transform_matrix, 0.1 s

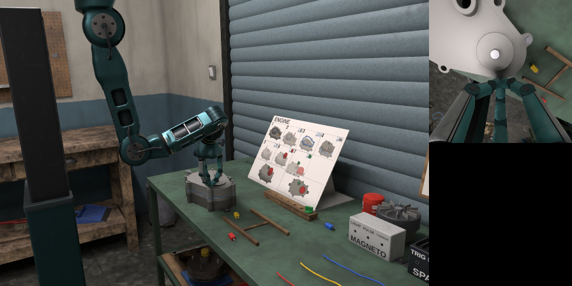R 380 19 109, 0 0 -100, -1 -100 0, 0, tips 0 -7 153, 6 4 154, -5 3 151. Base. Camera -109 -996 520, 44 87 -24, 89 -46 -5
matrix: 1.000 -0.013 0.005 0.380 -0.013 -1.000 -0.001 0.019 0.005 0.001 -1.000 0.109; gripper: 0.000; thumb: 0.000 -0.007 0.153; index: 0.006 0.004 0.154; middle: -0.005 0.003 0.151
base: 0.000 0.000 0.000

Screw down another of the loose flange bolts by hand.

matrix: 0.932 -0.363 -0.001 0.380 -0.363 -0.932 -0.009 0.019 0.002 0.009 -1.000 0.100; thumb: 0.000 -0.002 0.150; index: -0.001 0.000 0.150; middle: -0.001 0.000 0.149
